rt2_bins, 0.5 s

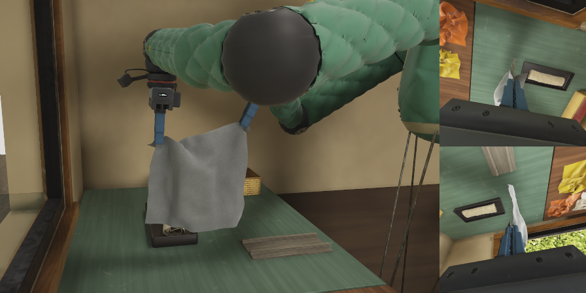R 517 266 341, 36 28 -89, -61 79 0, 2. L 682 396 305, 5 3 -100, 62 -79 0, 3. Base. Camera 141 1219 467, 41 -89 -18, -91 -42 1

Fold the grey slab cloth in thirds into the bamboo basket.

0 128 127 128 128 128 128 247 128 127 128 128 128 128 246 128 128 128
